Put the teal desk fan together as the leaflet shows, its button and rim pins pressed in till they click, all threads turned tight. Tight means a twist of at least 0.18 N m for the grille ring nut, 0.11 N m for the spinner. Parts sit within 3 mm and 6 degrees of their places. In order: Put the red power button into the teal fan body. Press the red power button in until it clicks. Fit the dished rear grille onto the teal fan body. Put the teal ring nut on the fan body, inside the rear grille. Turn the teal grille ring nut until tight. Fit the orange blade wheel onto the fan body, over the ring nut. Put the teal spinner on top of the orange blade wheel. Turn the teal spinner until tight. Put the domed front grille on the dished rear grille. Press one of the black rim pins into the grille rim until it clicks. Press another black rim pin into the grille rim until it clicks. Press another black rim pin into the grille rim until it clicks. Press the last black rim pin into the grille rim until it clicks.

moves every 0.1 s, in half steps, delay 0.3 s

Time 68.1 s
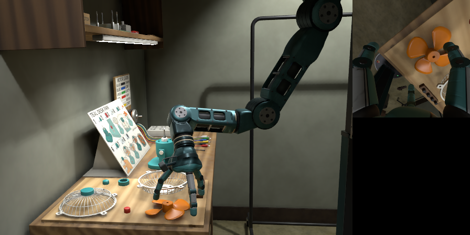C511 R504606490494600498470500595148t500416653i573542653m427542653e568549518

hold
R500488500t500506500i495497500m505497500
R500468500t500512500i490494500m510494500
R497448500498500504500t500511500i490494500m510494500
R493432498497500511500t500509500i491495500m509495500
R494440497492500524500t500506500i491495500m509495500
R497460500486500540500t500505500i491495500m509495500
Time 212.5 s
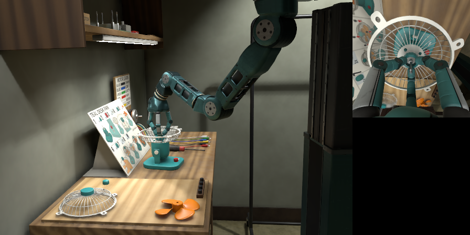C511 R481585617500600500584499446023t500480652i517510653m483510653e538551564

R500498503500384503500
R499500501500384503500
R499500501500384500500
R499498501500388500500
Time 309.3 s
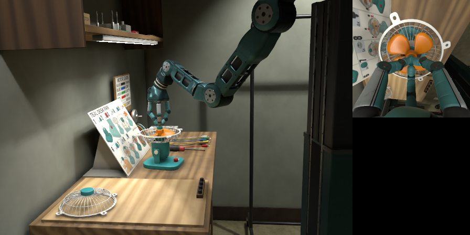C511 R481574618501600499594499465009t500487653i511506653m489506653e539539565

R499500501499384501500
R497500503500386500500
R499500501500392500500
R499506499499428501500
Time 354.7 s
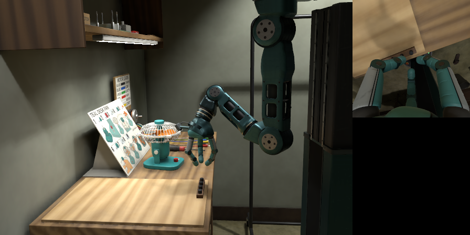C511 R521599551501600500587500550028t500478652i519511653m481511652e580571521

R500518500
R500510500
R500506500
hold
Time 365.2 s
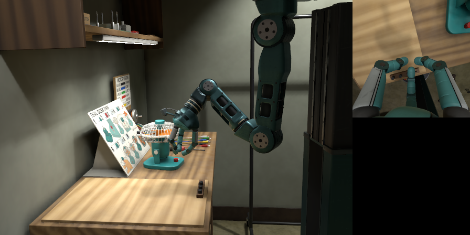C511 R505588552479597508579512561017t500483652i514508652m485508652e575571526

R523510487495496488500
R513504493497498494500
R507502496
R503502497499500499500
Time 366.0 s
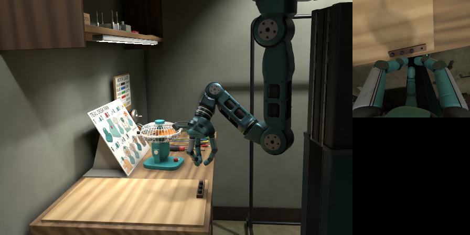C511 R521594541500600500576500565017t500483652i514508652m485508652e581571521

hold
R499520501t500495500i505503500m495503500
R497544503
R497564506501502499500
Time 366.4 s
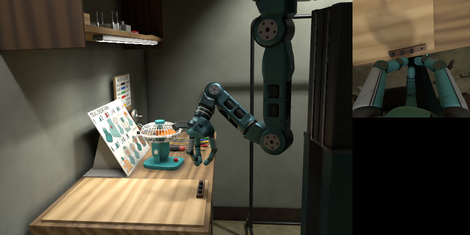C511 R520594541500600500576500565017t500483652i514508652m485508652e581571522

R497574506
R500558503
R501534501
R500518500
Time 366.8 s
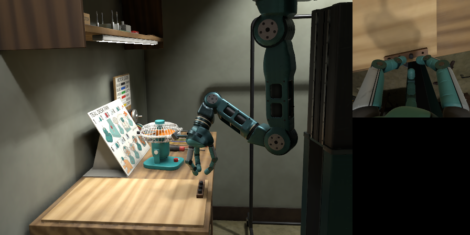C511 R520605542501600500577500564027t500478653i519511652m481511652e583571520

R500510500
R500506500
hold
hold
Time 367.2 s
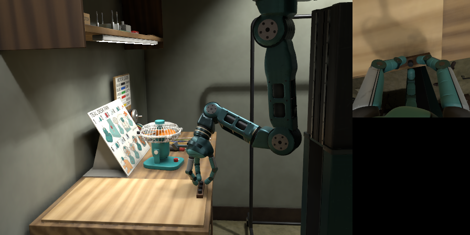C511 R520612543501600500577500564028t500478652i519511652m480511652e586570518

hold
hold
R500498497
hold
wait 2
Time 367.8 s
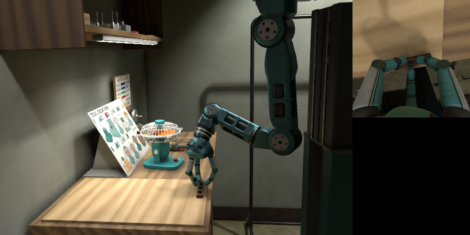C511 R520613543500600500577500564028t500478652i519511652m480511652e586570518

Rt500505500i496498500m504498500
hold
Rt500505500i496498500
Rt500505500i496498500m504498500
Rt500505500i496498500m504498500
Rt500505500i496498500m504498500
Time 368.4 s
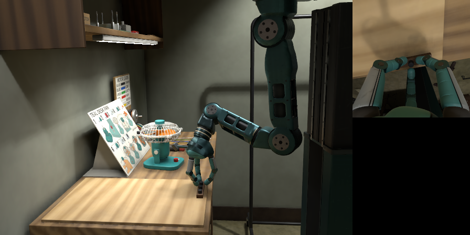C511 R520612542500600500577500564022t500482653i517510652m483510652e586570518

Rt500505500i496497500m504498500
Rt500500499i496497500m499500500
Ri498499500
Rt500505497i496498497m505497497
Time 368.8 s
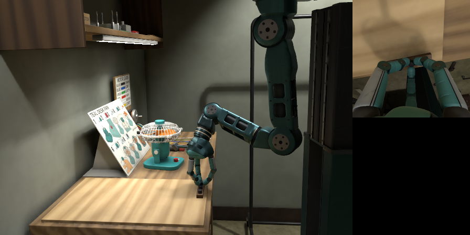C511 R520612542500600500577500564012t500487653i513507652m486508652e586570518

Rt500509497i493496495m510494495
hold
hold
hold
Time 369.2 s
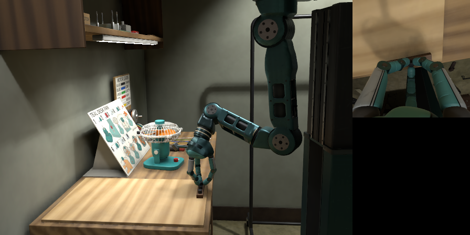C511 R520612542500600500577500564011t500488652i511506653m486508653e586570518

hold
R500502500
hold
hold
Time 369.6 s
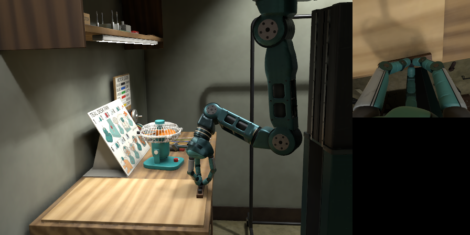C511 R520612542500600500577500564009t500489652i510506652m487508652e586570518

hold
hold
R500482500
R500462503500502500500
R491440514500510500500
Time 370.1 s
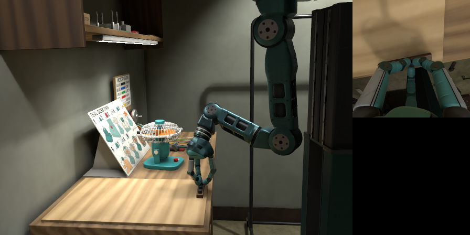C511 R520613542500600500577500564009t500489652i510506652m487508652e586570518

R479424530500520500500
R464424555500534500500i493497496m509494495
R456434579500546500500i491496496m511493495
R455438593500550500500i491496496m511493495
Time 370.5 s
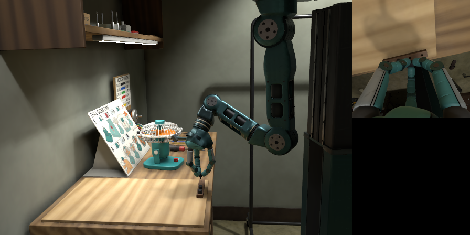C511 R518603544500600500580500560009t500489653i510506652m487508652e584571519

R461438599500552500500t500508497i491496496m510493495
R469438602500554500500t500508496i491496495m510493494
R476440604500552500500
R482444607501550501500t500509495i490496494m511492493
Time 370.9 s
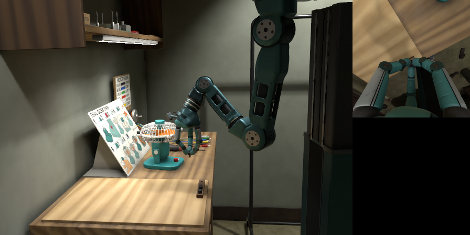C511 R510588562500600500596500530008t500489653i510506652m487507653e569570531

R486450611503548500500i490495494m512492493
R490456616501546499500i490496495m511492494
R494464617500546500500i490496495m511492494
R497476617503542500500i490496495m511492494
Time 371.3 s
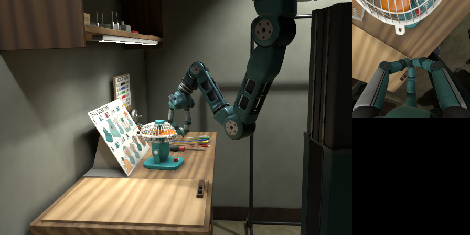C511 R505575585499600499600500490008t500489652i510506652m487507652e555565547

R498488616503538500500i490496495m511492494
R497500600503532500500i490496495m511492494
R495510580503524500500t499509496i490496495m512492494
R495512554503512500500t499509496i490496495m512492493
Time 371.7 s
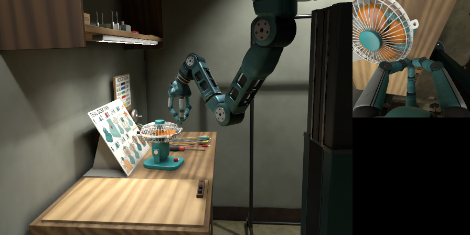C511 R504568611500600499591500458008t500489652i510506652m487507653e549556563

R496510528503506500500t499509496i490496495m512492493
R498506513i490496494m512492493
R498504507500502500500i490496494m511492493
Ri490496494m511492493
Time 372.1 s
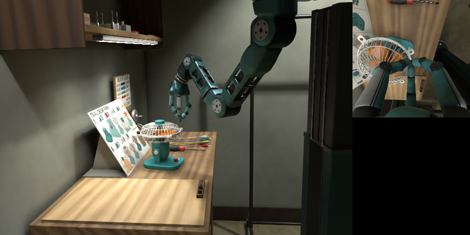C511 R503569627500600499583500444008t500489653i510506652m487507653e547550572

Ri490496495m511492493
Ri490496495m511492493
Rt499509495i490496495m511492493
Rt499509495i490496495m511492493
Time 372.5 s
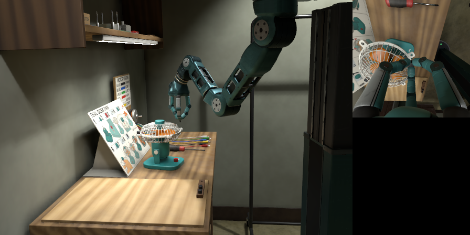C511 R503570629500600499582500443008t500489653i510506652m487507652e547549573

Ri490496495m511492493
Rt499509496i490496495m511492494
Rt499509496i490496495m511492494
R500504500t499511494i486494493m515490491
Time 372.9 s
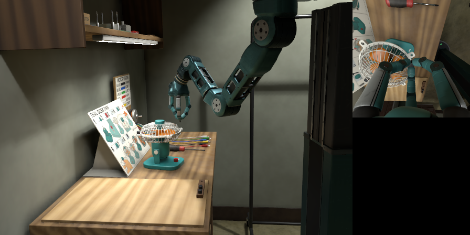C511 R503570629500600500582500443008t500489652i510506652m487507652e547549572

R501516501t499519489i477489485m524484483
R503528503t499525484i470485477m531480475
R504532502t499523486i473487480m529482478
R503528500t499518490i479490486m523485484
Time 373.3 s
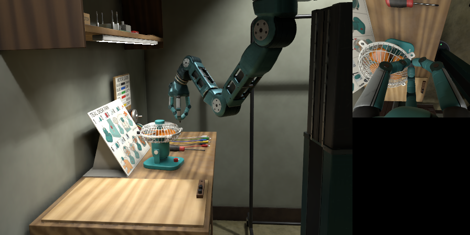C511 R503571629500600500582500443008t500490652i510506652m487507652e547549572

R501522501t499518490i479490486m523485484
R501518501t499518490i479490486m523485484
R501516499t499518489i479490485m523485483
R503518500t499519489i477489484m525484482
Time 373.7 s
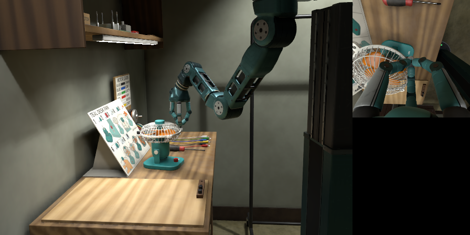C511 R504577629500600500582500443007t500490652i509505652m488507652e548551570

R503518500t499522487i474488481m527482479
Rt499524485i472486478m530481476
Rt499525484i471486477m531480474
Rt499525484i471486477m531480475
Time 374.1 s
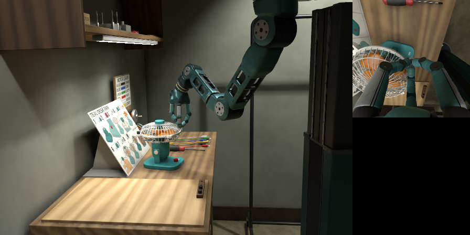C511 R503579629499600500582501443007t500490652i509505651m488507652e549552570

Rt499524484i471486477m531480475
R504504502t499525484i471486477m531480475
R503500503t499525484i471486477m531480475
R503498503t499525484i471486477m531480475
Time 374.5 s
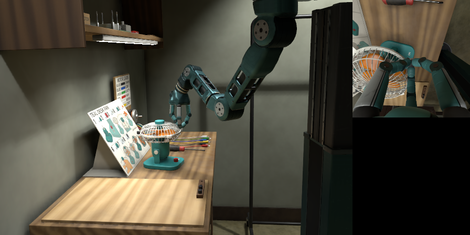C511 R503580629499600500582501443006t500490652i509505651m488507652e549552569

Rt499524484i471486477m531480474
Rt499524484i471486477m531480474
Rt499524484i471486477m531480474
Rt499519488i477489484m524484482
Rt500507497i492496496m509494496
Rt500499500i501500500m499500500
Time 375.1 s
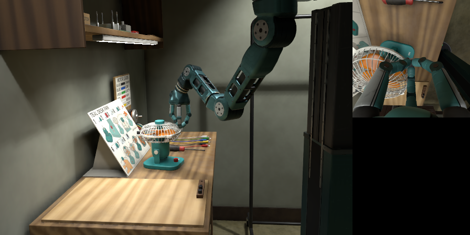C511 R503580629500600499582500443008t500489652i510506652m487508652e549552569

Rt500499500
Rt500499499i501501499m499501499
Rt500498499i502501499m499501499
hold
Rt500498500m499500500
R500496500
R500480500
R500460494501500501500
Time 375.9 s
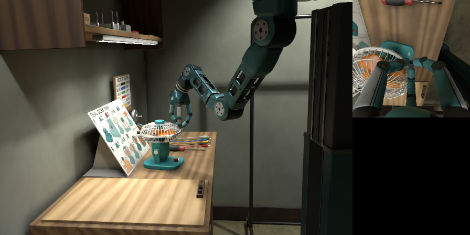C511 R504580629500600500582500443014t500487652i512507651m484509652e549552569

R495446472508494506500t500498500i501501501m501499500
R494444443517486512500m502499500
R494472408525476518500i502501501
R493504381527468521500t500499501
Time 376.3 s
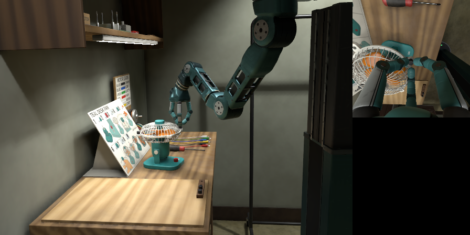C511 R504575629499600500582500443015t500485652i512507651m484509652e549551570

R497522370526464519500
R499528370522460515500
R504532374515458510500
R506538374510456505500
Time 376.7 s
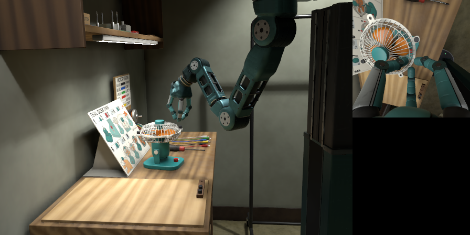C511 R502569611486598516589520459016t500483652i514508652m485509652e554561556

R512542377504454496500
R517544380500454492500
R524550382496452484500
R528552386492450477500
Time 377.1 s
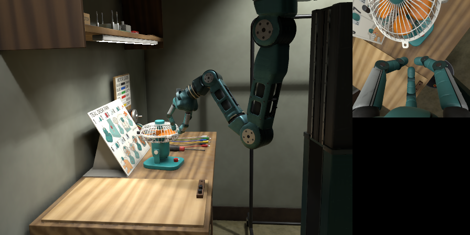C511 R502575583472593523595531492017t500483653i514508652m485508652e569570532

R535554391493446471500
R541556400491446470500
R542552415491452470500
R539544434493460474500
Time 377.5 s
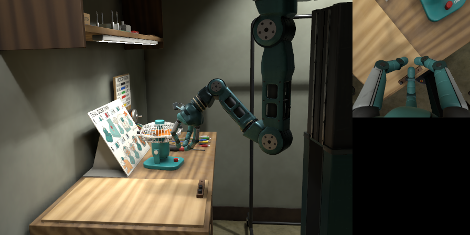C511 R507586557476596512594520527017t500483653i514508652m485508652e580571522

R530530456495472483500
R518518475496484490500
R509508489497492494500
R505506493499496496500
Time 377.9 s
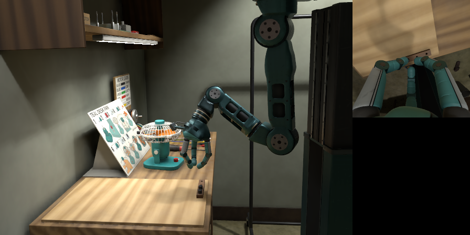C511 R516597538494600502581503558017t500483653i514508652m485508652e585571520

hold
hold
hold
R501514499t500495499i505503500m495503500
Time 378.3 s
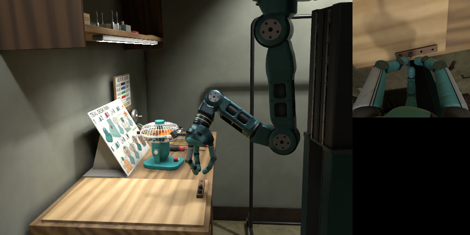C511 R519599534499600500576500565017t500483653i514508652m485508652e586571520

R502530496500498500500
R502546496t500496500
R500552497
R501540499
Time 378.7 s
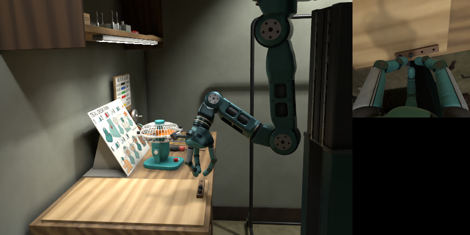C511 R519601533500600500576500565019t500482653i515509652m485509652e587570519

R500524500
R499514501
R500508500
hold
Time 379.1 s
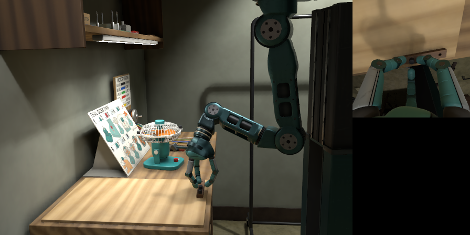C511 R519611533500600500575500566028t500478653i519511652m481511652e590570518

hold
R500500500
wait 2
R500500503
hold
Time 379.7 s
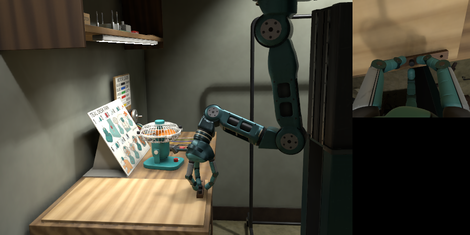C511 R519613533500600500575500566028t500478653i519511652m480511652e591570518

hold
hold
R500500500500498500500t500505500i496498500m504498500
hold
Rt500505500m504498500
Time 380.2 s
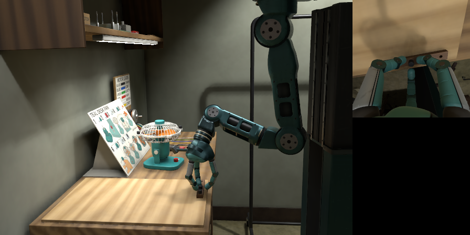C511 R519613533500600500575500566028t500478653i519511652m480511652e591570518

Rt500505500i496498500m504498500
Rt500505500i496498500m504498500
Rt500505500i496498500m504498500
Rt500505500i496498500m504498500
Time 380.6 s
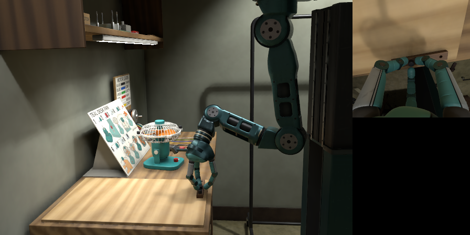C511 R519613533500600500575500566019t500483653i516509652m484509652e591570518

R500502500t500500499i496498500m504497500
Rt500503498i497498498m503498498
Rt500506497i493496496m507496496
Rt500510495i490494493m510494493
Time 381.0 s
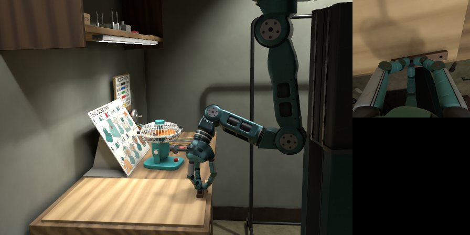C511 R519613533500600500575500566011t500488653i512507653m487507653e591570518

hold
R500496500t500509496m510494494
R501478501
R497458503500502500500
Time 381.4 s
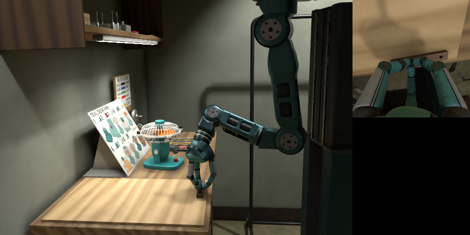C511 R519613533500600500575500566009t500489652i511507652m488507652e591570518

R480436513500508500500
R459422527500514500500
R434424547500524500500
R417434563499532499500
